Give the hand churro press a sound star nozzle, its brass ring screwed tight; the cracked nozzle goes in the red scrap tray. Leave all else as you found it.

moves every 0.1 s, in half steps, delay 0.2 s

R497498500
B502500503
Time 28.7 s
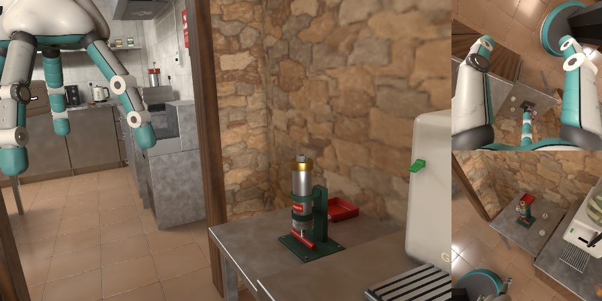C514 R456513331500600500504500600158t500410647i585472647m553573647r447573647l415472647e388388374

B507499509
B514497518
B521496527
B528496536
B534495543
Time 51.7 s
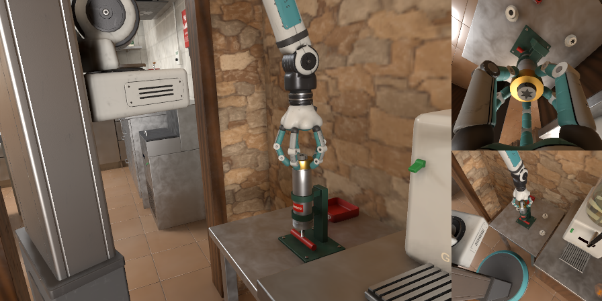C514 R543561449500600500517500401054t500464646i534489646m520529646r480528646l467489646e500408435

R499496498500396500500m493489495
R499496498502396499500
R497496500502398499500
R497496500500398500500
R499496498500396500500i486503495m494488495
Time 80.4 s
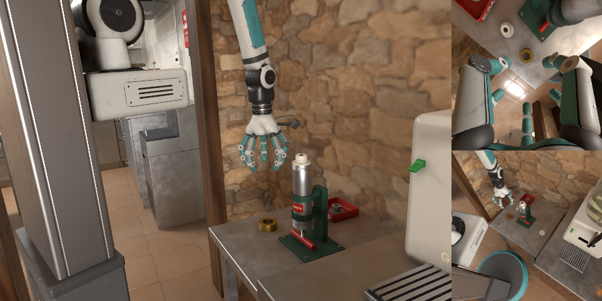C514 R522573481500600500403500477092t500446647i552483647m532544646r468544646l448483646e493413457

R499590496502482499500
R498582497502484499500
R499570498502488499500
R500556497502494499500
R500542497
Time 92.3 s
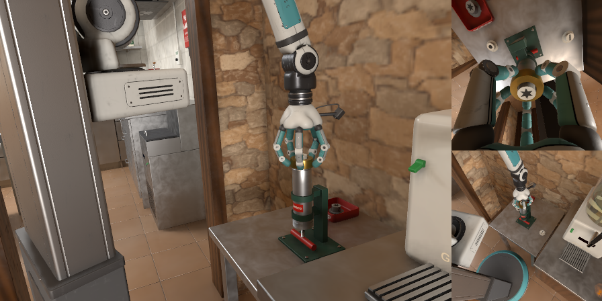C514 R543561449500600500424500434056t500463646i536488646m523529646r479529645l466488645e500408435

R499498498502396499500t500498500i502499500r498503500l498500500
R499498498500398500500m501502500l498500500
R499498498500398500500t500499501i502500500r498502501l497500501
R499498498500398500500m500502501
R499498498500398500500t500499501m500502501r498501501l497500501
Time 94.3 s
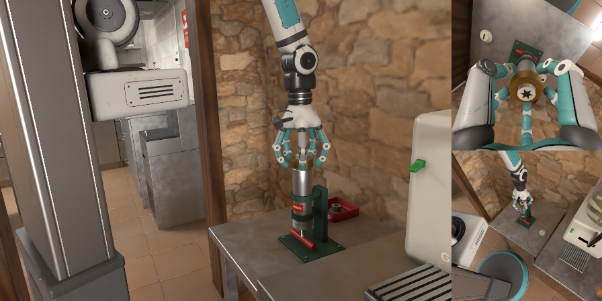C514 R542561449500600499505501600067t500458647i540487646m525534647r476534646l460487646e500407435

R499498498500398500500
R499498498501398502500
R499498498501396502500
R499500498502396499500
R499500498502398499500
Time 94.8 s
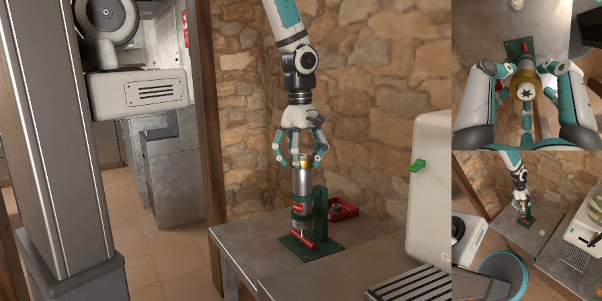C514 R543561449500600500419500559067t500458647i540487646m525534647r476534646l460487646e500407435

R499498498500426500500
R499498498500468500500
hold
hold
R499498498500504500500t500502500i498501500m498498500r501498500l502500500
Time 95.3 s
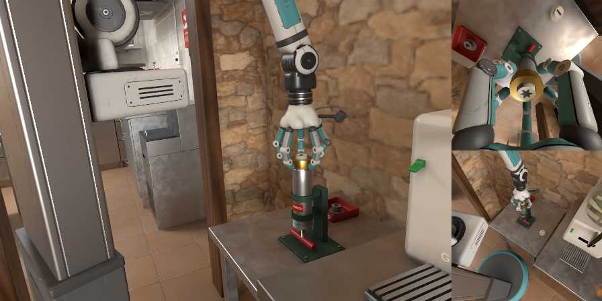C514 R543561449500600500401500489067t500458647i540487646m525534647r476534646l460487646e500407435

R499498498500506500500t500505500i495502500m496495500r503496500l505501500
R499498498500506500500t500509500i492503500m495493500r505493500l508502500
R499498498500512500500t500505500i496502500m497496500r503495500l504501500
R499500498500548500500t500501500i495502500m497496500r502496500l504502500
R497500500500584500500t500503499i497501499m498497499r501498499l502501499
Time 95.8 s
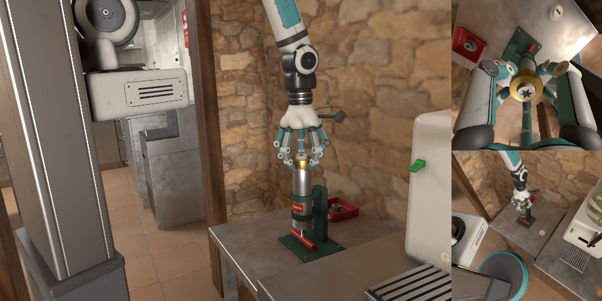C514 R543561449500600500400500493058t500463647i536488647m522530647r478531646l464488646e500407435

R497500500500600500500t500507498i491503497m494492497r505493497l508502497
R499500498500602500500t500512496i486505494m491488494r508489495l514504495
R499500498500604500500t500513495i484506493m490487493r509488494l516504494
R499498498500604500500i485505494
R499498498500602500500m491487494
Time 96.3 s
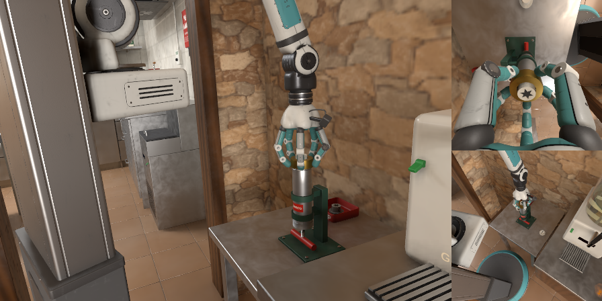C514 R543561449500600500421500562054t500464647i533489646m520528647r480528646l466489646e500408435

R499498498500602500500
R499498498500604500500t500511496
R499498498500604500500
R498498497500602500500
R496498498500602500500
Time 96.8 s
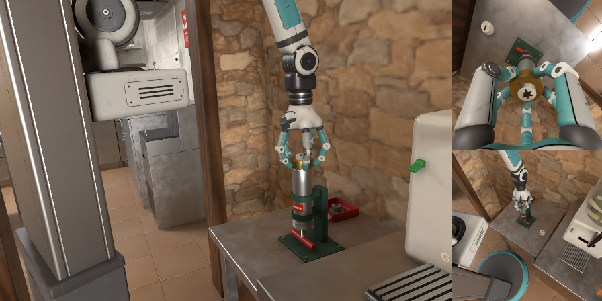C514 R543562449500600500509500600053t500465646i533489646m520528646r480528646l467489646e500408435

R496498498500602500500
R496498498500602500500
R496498498500604500500
R496498498500604500500
R496498498501602502500
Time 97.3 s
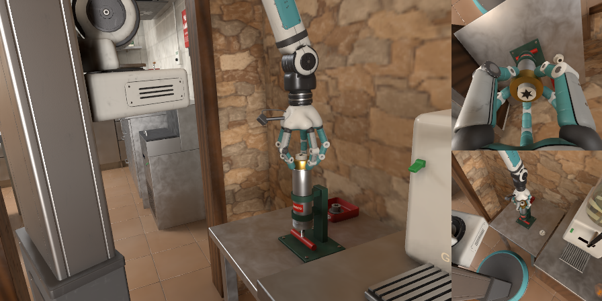C514 R543562449501600500588500548053t500465646i533489646m520528646r480528646l467490646e500408435

R496498498501602502500
R496498498500604500500
R496498498500604500500
R497498500500602500500
R497498500500602500500
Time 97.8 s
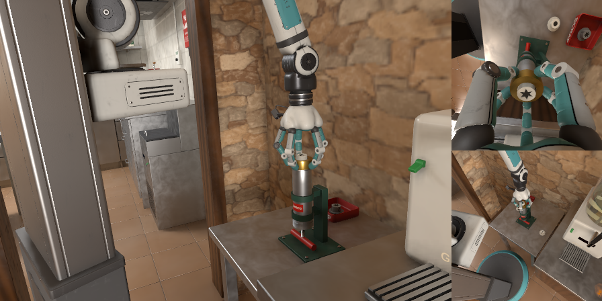C514 R543562449500600500588500453053t500465646i533489646m520528646r480528646l467490646e500408435

R497498500500604500500
R497498500500604500500
R497498500500602500500i485506495m491486494r507487495l515502495
R497498500500602500500
R497498500500604500500
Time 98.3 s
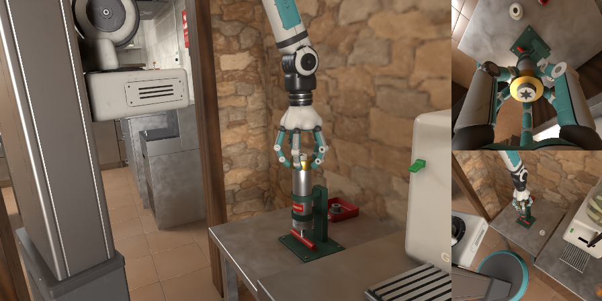C514 R543562449500600500509500400053t500465646i533489646m520528646r480528646l467490646e500408435

R497498500500604500500
R497498500500602500500
R497498500500574500500
R497498500500534500500
hold
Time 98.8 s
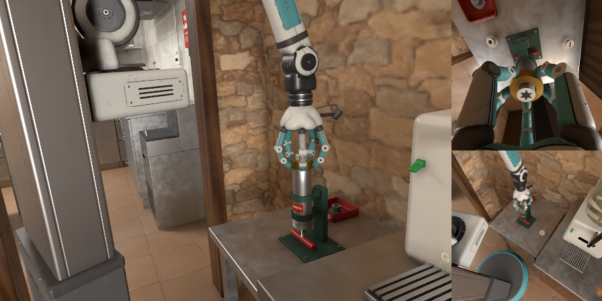C514 R543562449500600500422500437053t500465646i533489646m520528646r480528646l467489646e500408435

hold
R497498500500496500500t500508497i489504496m494490496r506492497l511502496
R497498500500494500500t500502499i497501499m498497499r502498499l503501499
R497498500500492500500t500499500i500499500m501500500r500501500l499500500
R499498498500486500500i501500500m500501500
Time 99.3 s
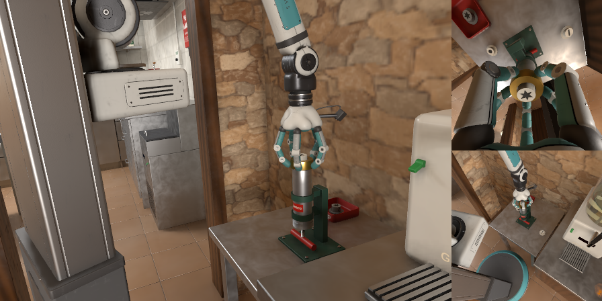C514 R543562449500600500414500449053t500465646i533489647m520528646r480528646l467489646e500408435

R499498498500452500500m500501500r499501500l499500500
R499498498501416502500t500499500i501500500m500501500l499500500
R497498500501400502500t500497500i503499500m502502500r498503500l497499500
R499498498502396499500t500494500i505498500m504504500r497504500l495499500
R499498498502396499500t500496500l496499500
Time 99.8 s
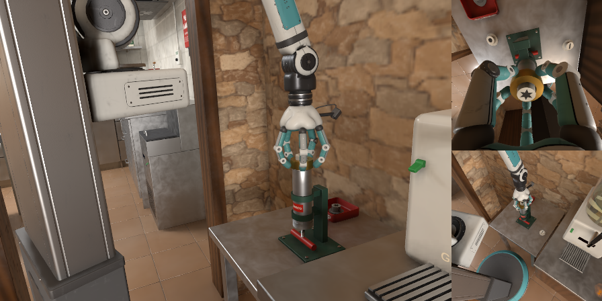C514 R543562449500600500439499421057t500463647i536489647m521530647r478529646l465488646e500408435

R499498498500398500500i502499500
R499500498500398500500
R499500498500398500500l499500500
R499498498500396500500r500501500
R499498498500396500500
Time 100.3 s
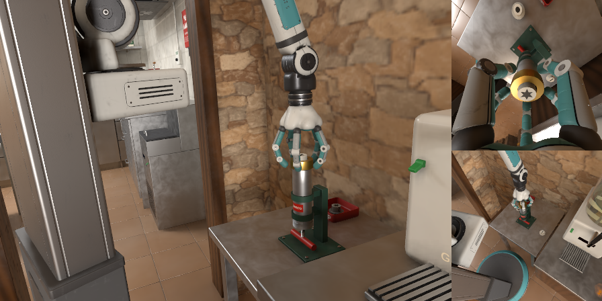C514 R543562449500600500532500405067t500458647i540487647m525534647r476533646l461487646e500408435

R499498498500398500500
R499498498500398500500
R499498498500396500500
R499498498500396500500
R499498498501398502500
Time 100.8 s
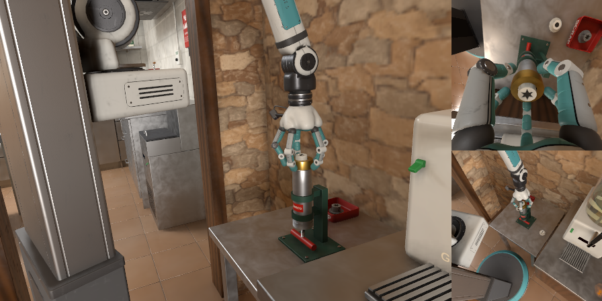C514 R543562449500600500597500475068t500458647i540487647m525534647r476534646l460487646e500408435

R499500498501398502500
R500500500500398500500
R499498498500398500500
R497498500500396500500
R497498500500396500500
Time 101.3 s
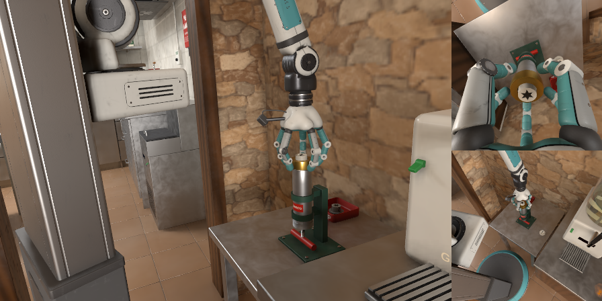C514 R543562449500600500574500567068t500458647i540487647m525534647r476534646l460487646e500408435

R499498498500398500500
R499498498502398499500
R499498498502398499500
R499498498500396500500
R499500498500396500500
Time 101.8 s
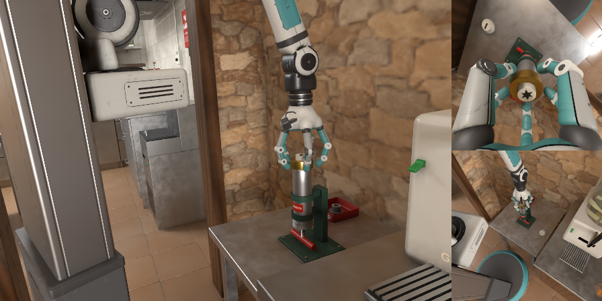C514 R543562449500600500484500599068t500458647i540487647m525534647r476534646l460487646e500408435

R499500498500398500500
R499498498500398500500
R499498498500396500500
R499498498500398500500
R497498500500426500500
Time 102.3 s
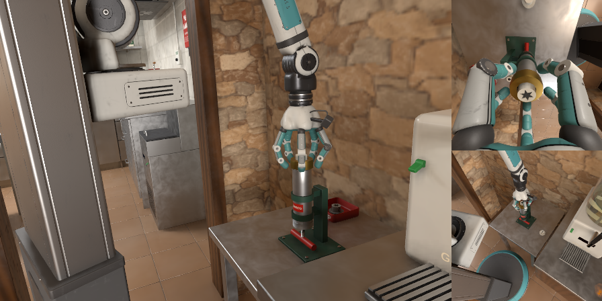C514 R543562449500600500409500541068t500458647i540487647m525534647r476534646l460487646e500408435

R497498500502466499500
hold
hold
R500498497500502500500t500501500i499500500m499499500
R500500497500504500500t500504500i496501500m497497500r501497500l503501500
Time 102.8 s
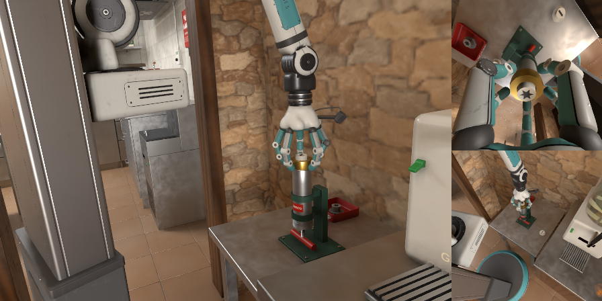C514 R542562449500600500401500487068t500458647i540487647m525534647r476534646l460487646e500408435

R499500498500506500500t500508500i492502500m495494500r504494500l507502500
R499498498500506500500t500505500i495502500m497496500r506492500l510503500
R499498498500514500500t500505500i495502500m497495500r503497500l505501500
R499498498500548500500t500500499i499501500m497495500r500501500l501500500
R499498498500584500500t500505498i493502498m496495498r502495498l505501498
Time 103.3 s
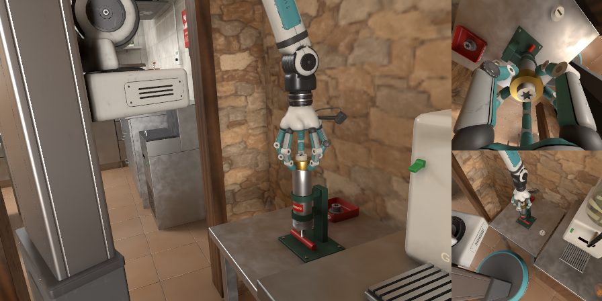C514 R543562449500600500400500491057t500463647i535489647m521530647r479530646l465489647e500408435

R499500498500600500500t500509497i487504495m492491495r506490496l512503496
R499500498500604500500t500513496i483506493m490487493r509486494l516505493
R499498498500604500500i485506494
R499498498500602500500t500511496
R499498498500602500500i485505494l515504494
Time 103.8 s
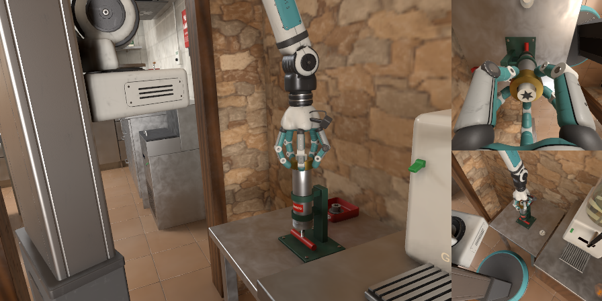C514 R543562449500600500421500561053t500465646i533489647m520528647r479529646l466489646e500408435

R499498498500604500500
R499498498500604500500
R499498498500604500500
R499498498500604500500
R499498498500604500500
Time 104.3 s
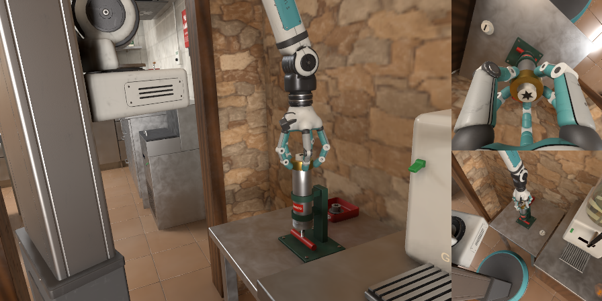C514 R543562449500600500508500600053t500466646i533489646m520528647r480529646l467490646e500408435

R499498498500602500500
R498498497500602500500
R498498497500604500500
R498498497500604500500
R498498497500604500500
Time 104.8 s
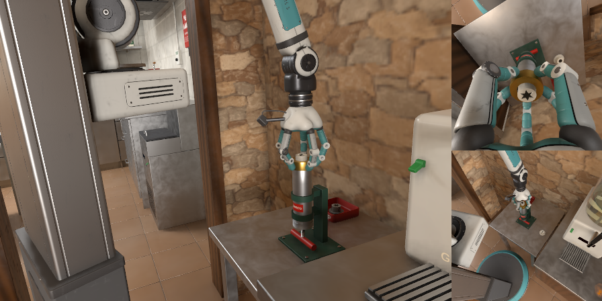C514 R543562449500600500588500548053t500466646i533489646m520528647r480529646l467490646e500408435

R498498497500604500500
R498498497500602500500
R498498497500602500500m489488494r507486494
R498498497500604500500
R498498497500604500500
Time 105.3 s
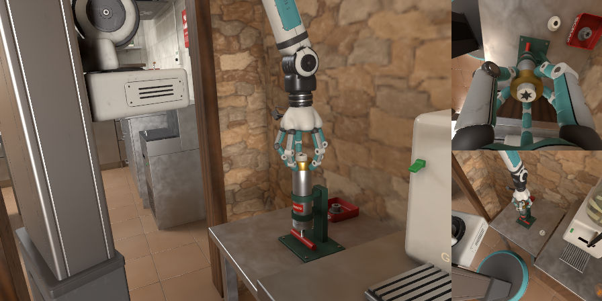C514 R543562449500600500588500453053t500465646i533489646m520528647r480529646l467490646e500408435

R496498498500604500500
R496498498500604500500
R496498498500604500500
R496498498500602500500
R496498498500602500500
